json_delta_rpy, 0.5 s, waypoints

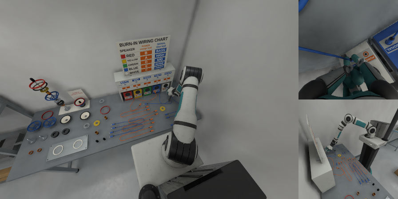R 681 -312 38, 70 -1 -72, 72 -1 70, 23, tips 0 35 66, -13 14 88, 12 12 149, -7 2 144, 16 4 81. Base. Camera 12 161 919, 57 -20 -80, -33 -94 0

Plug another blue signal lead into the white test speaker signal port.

{"arm": {"position": {"x": 14.9, "y": -3.6, "z": 6.3}, "rotation": {"roll": 0.0, "pitch": 0.0, "yaw": -0.4}, "grip": 0.11, "thumb": {"thumb_x": 0.0, "thumb_y": -3.7, "thumb_z": 29.4}, "index": {"index_x": 18.5, "index_y": -15.8, "index_z": -64.1}, "middle": {"middle_x": -15.6, "middle_y": 3.2, "middle_z": -3.3}, "ring": {"ring_x": 10.4, "ring_y": -4.0, "ring_z": -5.8}, "little": {"little_x": -20.7, "little_y": 0.8, "little_z": -61.3}}}
